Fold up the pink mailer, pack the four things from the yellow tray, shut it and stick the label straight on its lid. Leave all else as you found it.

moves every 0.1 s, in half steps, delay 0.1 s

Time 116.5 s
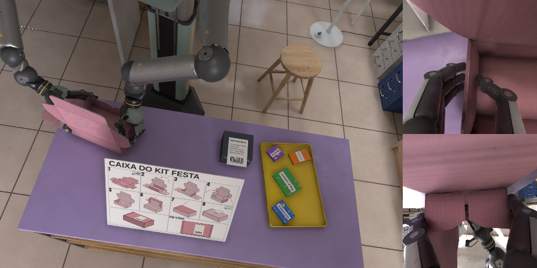C562 R409759397579554470536500593126t500412636i523575646m500579644r477579642e341681486 L456757373484586452406503535015t500519644i523486646m500486646r477486646e526653384

Lt500479491i500510496m500510496r500511496
Lt500477489i500511495m500512495r500512495
Lt500476488i500512495r500513495
Rm500498501r500490504
Lt500477489r500512495
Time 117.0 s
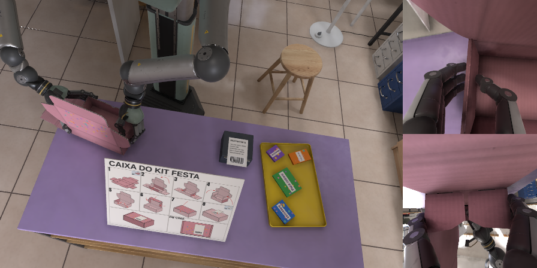C562 R409759397579554470536500593126t500412636i523575646m500579644r477580642e341681486 L457757373485587452406503535014t500518644i523486645m500486645r477486646e525653384

L502498502t500482493i500509497m500509497r500509497
L499500506500500498500t500494498i500503499m500503499r500503499
L498502511497498496500t500501500i500499500m500499500r500499500
L496508511
L495514507500498498500
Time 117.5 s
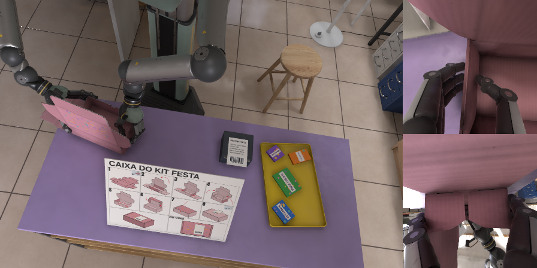C562 R409759397579554471535500594126t500412636i523575646m500579644r477579642e341681486 L456758374487586451406505534019t500520644i523483646m500483646r477484646e522654384

L499514504500498498500
L501514504t500497500i500502500m500501500
Lt500487495i500507498m500506498r500507498
L504508501t500478491i500512496m500512496r500512496
L506506501t500476489i500514495m500514495r500514495
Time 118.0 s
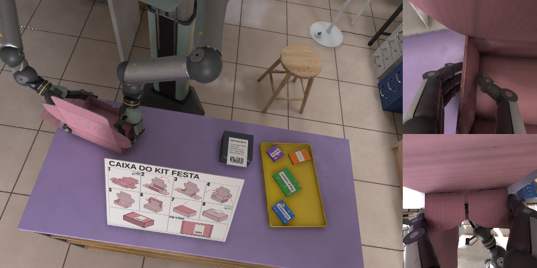C562 R409759397579554471535500594126t500412636i523575646m500579644r477579642e341681485 L456760374488586450406506533018t500518644i523483646m500483646r477484646e521655385

L506504501502502502500
L509502502503504506500t500477489
L509502502503506507500i500512496
L508502500503504506500
L508502500503502504500
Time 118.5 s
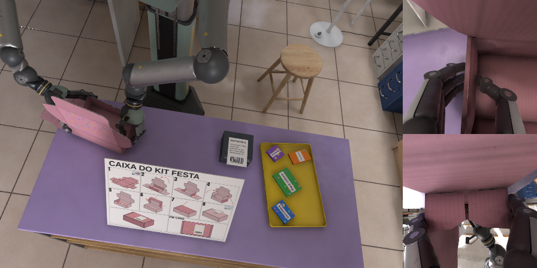C562 R409759397579554471535500594126t500412636i523575646m500579644r477579642e341681485 L457760374484586452407502535013t500517644i523486645m500487645r477487645e525655384

Ri500475507m500497501
L506502501500502502500
hold
Lt500476488i500510496m500509497r500509497
hold
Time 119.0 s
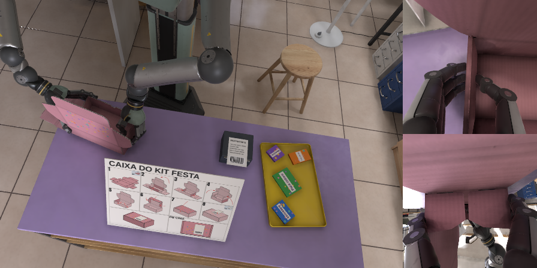C562 R409759397579554471535500594126t500411636i523576646m500578644r477580642e341681485 L457760374482586453407500536013t500518644i523487645m500487645r477487645e528655385

hold
Rt500516508i500478506r500493503
R500500500t500513507i500480506r500496502
R502500500t500511506i500481506m500498501r500498501
Rt500510505i500483505r500499500
Rt500509505i500484505r500499500
R500500500i500485505r500499500
Rt500508505r500500501
Ri500486505r500501500 L505502503503504506500
Rm500498501 L503500506507510515500
Rr500498501 L505498505510514520500
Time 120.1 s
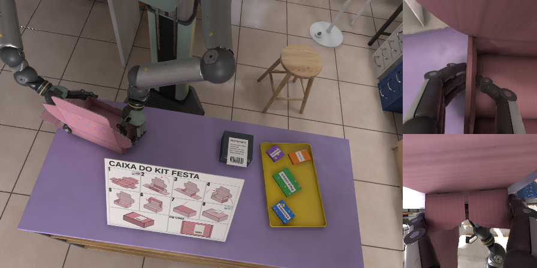C562 R409759397579554471535500594126t500411636i523576645m500579644r477582641e341681485 L457760374479586454408497538013t500517644i523487645m500487645r477487645e530654385

L507498505510514520500
Le553510510
L503498504500500502500
L499500504496494491500t500476487i500508498m500508498r500507498e475514495
L496500503493490483500
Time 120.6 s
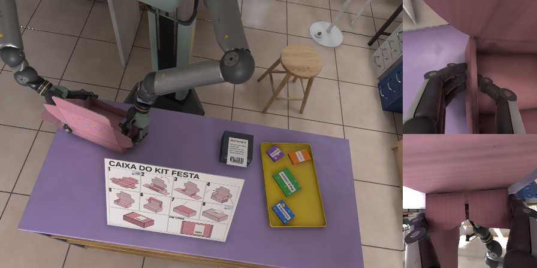C562 R409759397579554471535500594126t500411637i523577645m500579644r477582641e341681485 L458760374471586458410490542012t500517644i523487645m500488645r477488645e541656386

L496500503492490481500t500478489i500507498m500506498r500506498
Rt500507504r500499501 L498502500493490483500t500477488i500509497m500508497r500508497
L498500500496492489500i500510497m500509497
hold
Lt500480491i500509497m500508498r500508498
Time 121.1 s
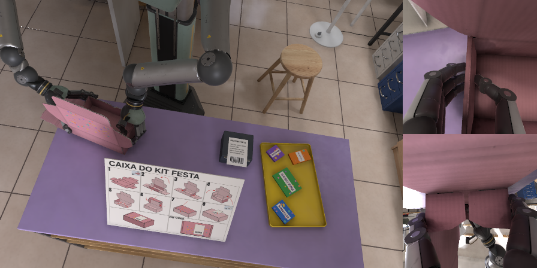C562 R409759397579554471535500594126t500411636i523577645m500579644r477583641e341681485 L457760374485586452406503535011t500515643i523486645m500487645r477487645e528657385

Lt500485494i500506498m500506499r500505499
Lt500483492i500508498m500507498r500507498
L500500502500502502500t500491497i500504499m500504499r500504499
L498500502503504506500t500499500i500501500m500500499r500500499
L498500502504506509500t500495498i500503499m500503499r500502499
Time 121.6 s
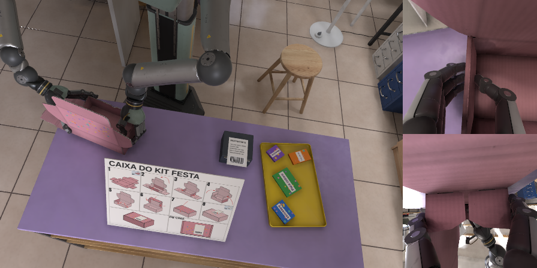C562 R409759397579554471535500594126t500411636i523576645m500579644r477583641e341681485 L457760374483587453407501536013t500517644i523485646m500486646r477486646e529657385

Ri500486505r500497501 L502502502504506509500t500485493i500508497m500509497r500508497
Lt500476488i500513495m500514495r500513495
L502500502500500500500r500512496
Rr500499500 L498500502500498498500t500489495i500505498m500505498r500505498
L496500503500498498500t500502501i500498501m500498501r500498501
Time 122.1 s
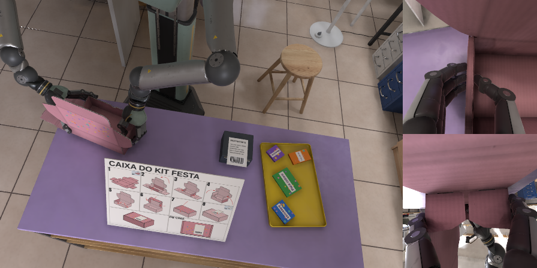C562 R409759397579554471535500594126t500411636i523577645m500579644r477582641e341681485 L457760374480586454407498537009t500515643i523487645m500488645r477488645e532657385

L499500504500500502500t500495498i500502500m500502500r500501500
L502500502501504506500t500485494i500508498m500508498r500507498
L504500501t500476488i500513495m500514495r500513495
L504500501500500498500
L500500502499496496500t500489495i500505498m500505498r500505498
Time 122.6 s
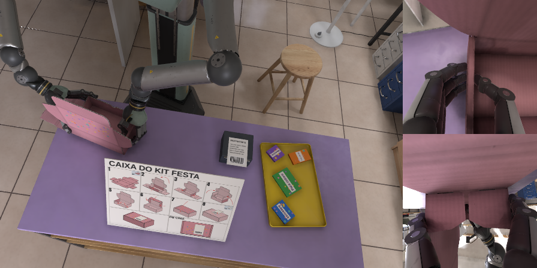C562 R409759397578554471535500594126t500411636i523577645m500579644r477582640e341681485 L458760374479586454408497538007t500513643i523488645m500489645r477489645e534657385

L496498503t500502501i500498501m500498501r500498501
L498498502500500502500t500496499i500501500m500502500r500500501
L502500502503504504500t500486494i500507498m500508497r500507498
Lt500477488i500513495m500514495r500513495
L502500502500500498500t500477488m500513495
